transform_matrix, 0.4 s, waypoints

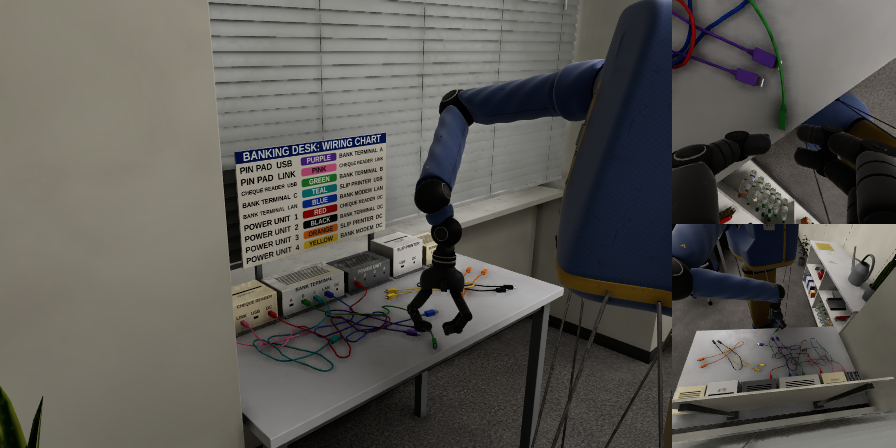R 449 -132 52, 1 12 -99, -92 -38 -6, 28, tips 0 -27 158, 15 23 160, -15 23 160. Camera 118 1081 721, 44 -85 -29, -89 -45 -2
matrix: 0.384 -0.923 0.011 0.449 -0.917 -0.380 0.120 -0.132 -0.107 -0.056 -0.993 0.052; gripper: 0.028; thumb: 0.000 -0.027 0.158; index: 0.015 0.023 0.160; middle: -0.015 0.023 0.160

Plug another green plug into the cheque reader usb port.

matrix: 0.387 -0.921 0.041 0.448 -0.917 -0.379 0.125 -0.136 -0.099 -0.086 -0.991 0.049; gripper: 0.017; thumb: 0.000 -0.021 0.158; index: 0.015 0.018 0.160; middle: -0.015 0.017 0.160
